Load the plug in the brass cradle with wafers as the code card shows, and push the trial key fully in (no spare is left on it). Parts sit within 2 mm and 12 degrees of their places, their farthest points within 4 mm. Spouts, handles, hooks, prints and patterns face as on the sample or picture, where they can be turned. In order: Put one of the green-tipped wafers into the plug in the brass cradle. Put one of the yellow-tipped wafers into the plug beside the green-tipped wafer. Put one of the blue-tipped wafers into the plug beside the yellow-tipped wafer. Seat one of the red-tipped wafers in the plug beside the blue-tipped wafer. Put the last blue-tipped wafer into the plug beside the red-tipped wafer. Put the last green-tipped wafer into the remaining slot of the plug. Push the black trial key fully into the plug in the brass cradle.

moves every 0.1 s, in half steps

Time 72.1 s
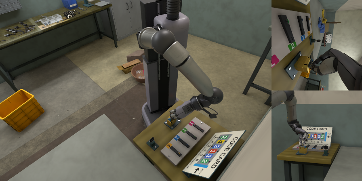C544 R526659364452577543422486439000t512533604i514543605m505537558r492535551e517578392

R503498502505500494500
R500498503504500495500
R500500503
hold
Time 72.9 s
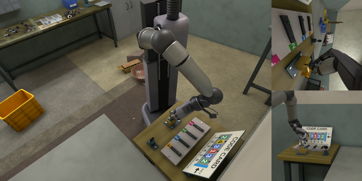C544 R526659364454577545422489438000t513532604i514543605m505537558r492535551e517578392

R499498502497500500500
hold
hold
hold
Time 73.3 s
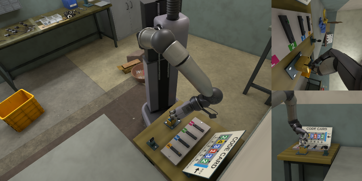C544 R525659364454577544422488439000t513532604i514543605m505537558r492535551e517578392

hold
R500500503502500501500
R500502503505500504500
R500502503509500509500
R502502501513500512500
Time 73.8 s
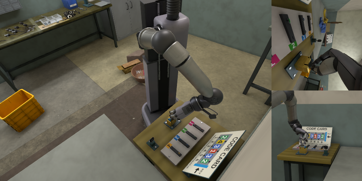C544 R525659364453575545422488438000t512532604i514543605m505537558r492535551e518579392

R502502501519500518500e536526498
R503504500522502521500e548530502
R506504499524500522500e557532506
R506504499523500519500e553532509
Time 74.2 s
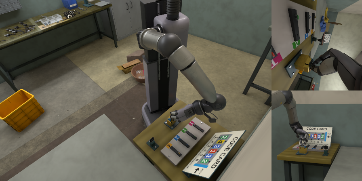C544 R525660364445564554423487437000t512532604i514543605m505537558r492535551e524583392

R504502501517500514500
hold
hold
hold
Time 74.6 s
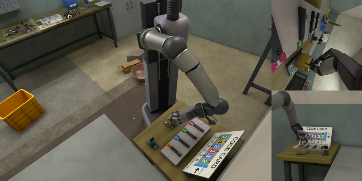C544 R526660364441556559424487436000t513532604i514543605m505537558r492535551e529586392

hold
hold
Rt500501500i500499500
Rt500499500i500501500
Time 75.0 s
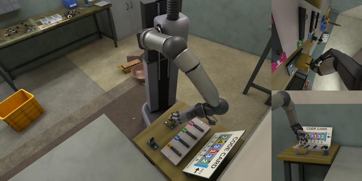C544 R526660364441556558424487436000t512532604i514543605m505537558r492535551e529586392

Rt500498500i500502500
Rt500498500
hold
hold
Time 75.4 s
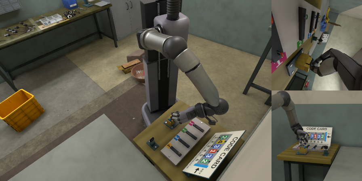C544 R526660364441556558424487436000t512531604i514545605m505537558r492535551e529586392

hold
R500498500e506496505
Re514494508
hold
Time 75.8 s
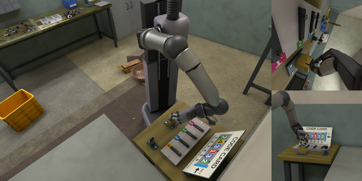C544 R526660364441556558424487436000t512530604i514545605m505537558r492535551e530586393

hold
Ri499503500m500500501r500500501
Ri499504500m500500503r500499503
Rt500499501m500500502
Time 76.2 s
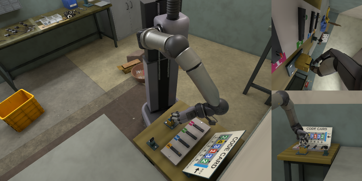C544 R526660364441556558424487436000t512530604i513548605m506537559r492534553e531586393

R500498503m500500502
Rr500500501
Rm500500501
Rt501499500i500501501
R500494503
R502488501500496500500t501498500i500501500
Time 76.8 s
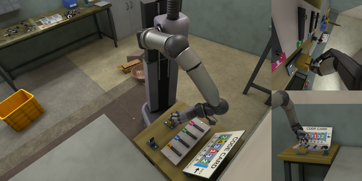C544 R526660364441556558424487436001t513529604i513550606m506537561r492534554e531585393

R503482500500486497500
R504480498499472492500t500499500m500500501
R506478495499454484500r500500501e494436525
R507480493500434480500
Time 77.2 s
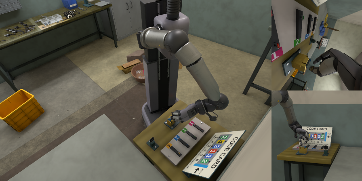C544 R526657363436559550433490427003t513528604i513550605m506537562r492534555e530579395

R510480490499416474500i500501500
R511484488499404470500
R511486488501398468500
R509488487501396468500
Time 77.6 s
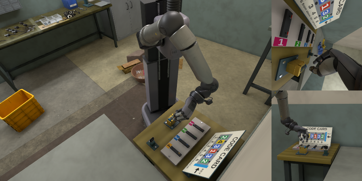C544 R527655359430570514477496403003t513528604i513551605m506537562r492534555e524564402

R508488489501396468500
R507488487501396468500
R507490487501394468500e370464517
R506494485501394471500e340492503
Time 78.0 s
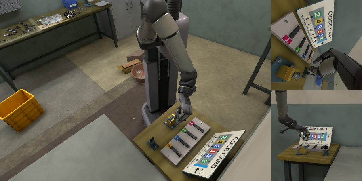C544 R528653355447581476535495407003t513528604i513551605m506537562r492534555e508554407

R507500480500392476500e320524494
R508506471498392482500e315554490
R508514464495390489500e323584489
R510518455492390494500e335614490
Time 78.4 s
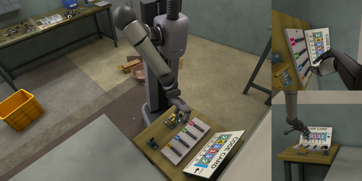C544 R531654350481586453582488444003t513528604i513551605m506537562r492534555e479560406

R507524449491390499500
R504528444489392502500
R496532440489396505500e420672482
R490532441489402505500e472644470
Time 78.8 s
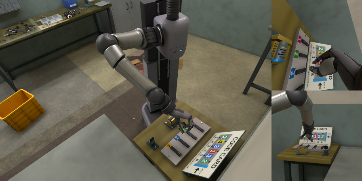C544 R535658342514584448599486504003t513528604i513551605m506537562r492534555e459585404

R493532448490410503500
R504530461492422501500
R510526475494440501500
R511522485497458500500
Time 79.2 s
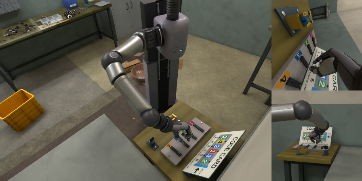C544 R535664334535582455587490549003t513528604i513551605m506537562r492534555e464599397

R506516495
hold
hold
hold
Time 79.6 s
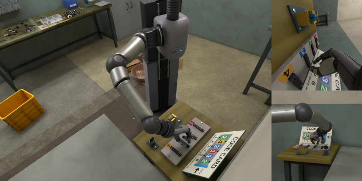C544 R536666333539582459581490557003t513528604i513551605m506537562r492534555e467601394

R503498502499500502500
hold
hold
hold
R502504501
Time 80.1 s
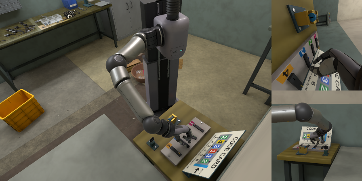C544 R536666333539582459581491557003t513528604i513551605m506537562r492534555e467601394

R502510501
R502512501
R502508501
hold
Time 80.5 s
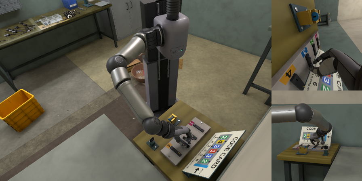C544 R536668333539582459581491557003t513528604i513551605m506537562r492534555e468602394

hold
hold
Rt500504500i500497500
Rt500505500i500496500
hold
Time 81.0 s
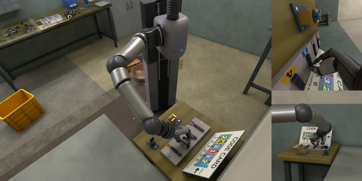C544 R536668333539582459581491557000t513530605i513549605m506537562r492534555e468602394

Rt500499500i501496500
Ri501496500
R502500501i500496500
Rt500503499i500498499
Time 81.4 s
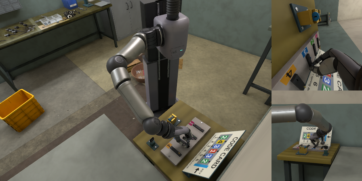C544 R536668333539582459581491557000t513529605i514545606m506537562r492534555e468602394

Rt500507498i500497498m500500499r500500499
Rm500500497r500500498
hold
Rm500500497r500500498
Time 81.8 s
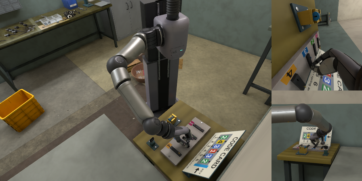C544 R536668333539582459581490557000t512533604i514545605m506537559r492534554e468602394

Rt501502500r500500498
Ri500497499
R500496503r500501498
R500492503
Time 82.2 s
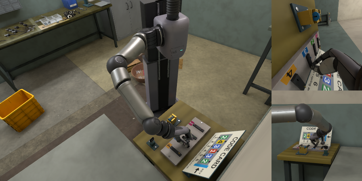C544 R536668333539582459581491557000t512533604i514544605m506537558r492534552e468602394

R500484503
R498478506
R487474515501500498500
R472474529
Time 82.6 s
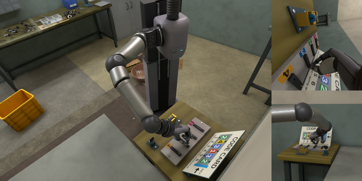C544 R535665334539582459581490557000t512533604i514544604m506537558r492535551e466601395

R454480543502500497500
R444486554502500497500
R447492550502500497500
R458494541502500497500
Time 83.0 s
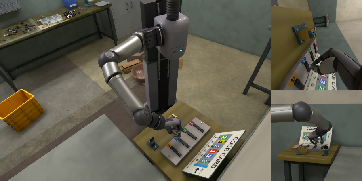C544 R528663340540582459581488557000t512533604i514544604m506537558r492535551e457599402

R475496524
hold
hold
hold
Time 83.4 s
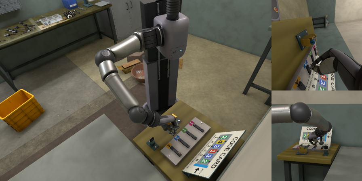C544 R524662344541582460581487557000t512533604i514544604m506537558r492535551e453600405

R504492518499498502500
R507484535495498504500
R512474563491496509500
R514466584487496511500
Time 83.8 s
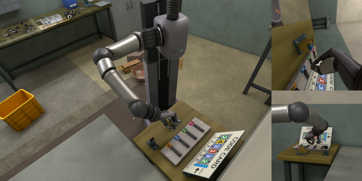C544 R524660349540582459581490558000t512533604i514544604m506537558r492535551e451599408

R511468591487494511500
R503476586490496507500
R493490564494498505500
R490500542
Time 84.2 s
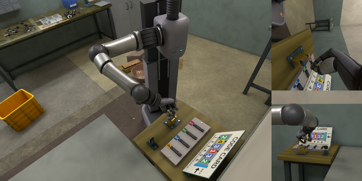C544 R525656362537581455580498560000t512533604i514544604m506537558r492535551e443600418

R492506521
R496508509
hold
hold
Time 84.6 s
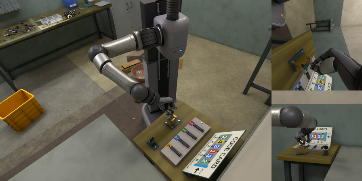C544 R524657365536581454580498560000t512533604i514544604m506537558r492535551e441602420

hold
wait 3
Rt500503499i500498500
hold
hold
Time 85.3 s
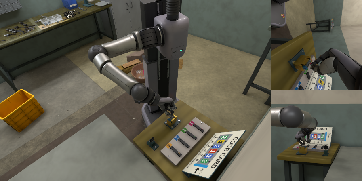C544 R524658365536581454580498560000t512533604i514544605m506537558r492535551e441602420

hold
R500502500
R500504500
R500506500
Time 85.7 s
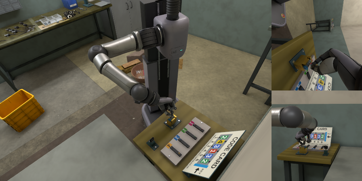C544 R523658365536581454580498560000t512534604i514544605m506537558r492535551e441602420

R502504501499500502500
R502504501
R502502501500500500500
R503500502502500497500
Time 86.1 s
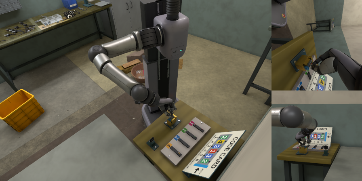C544 R523659365536581454580499560000t512534604i514544605m506537558r492535551e442602420

R503500502504500495500
R503498502505498494500
R503498502505498494500
R503500502507500493500
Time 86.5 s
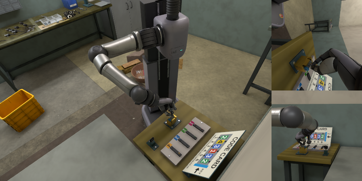C544 R524659365539581456579495561000t512534604i514544605m506537558r492535551e442602420

R503500502506500495500
R502500501504500495500
R502500501502500497500
R500500500500500500500
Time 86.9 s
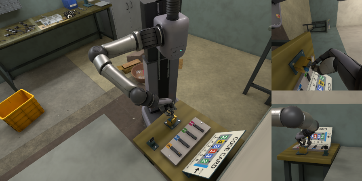C544 R524659365541581459579491560000t512534604i514544605m506537558r492535551e442602419

R498500499499500502500
R498500499496500505500
hold
R500500500498500503500
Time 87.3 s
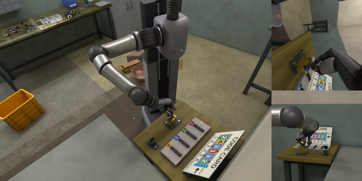C544 R524659365540581458579492561000t512534604i514544605m506537558r492535551e442602420

hold
hold
R502498501i501496499
hold
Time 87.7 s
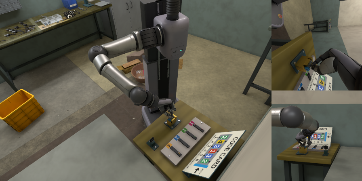C544 R523659365540581457579493561000t512534604i514544605m506537558r492535551e442602420

hold
hold
hold
hold
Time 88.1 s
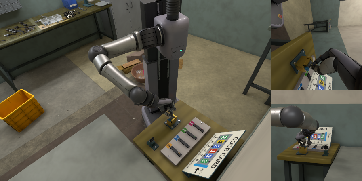C544 R523659365540581457579493561000t512534604i514544605m506537558r492535551e442602420

R502500501498500499500
R502502501495500496500
R502504501491500491500
R500504500487500488500
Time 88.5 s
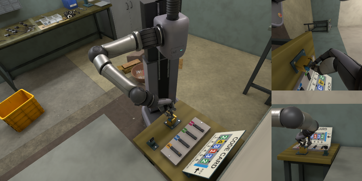C544 R524659365541580456579493561000t512534604i514544605m506537558r492535551e441603420

R499502502482500484500
R496504505477500481500
R496504505475500477500
R496504505476500478500
